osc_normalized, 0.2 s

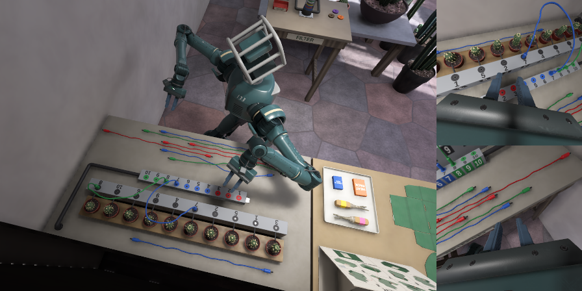R 433 -145 919, 53 36 -76, 57 -82 1, 30. L 369 426 1020, 61 23 -76, 36 -93 1, 30. Base. Camera 597 669 1919, -26 -42 -87, -90 44 6

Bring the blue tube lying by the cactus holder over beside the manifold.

[0.000, 0.000, 0.000, 0.000, 0.000, 0.000, 0.45, -0.016, 0.205, -0.006, -0.058, 0.055, 0.149, -0.25, 0.000, 0.000, 0.000]
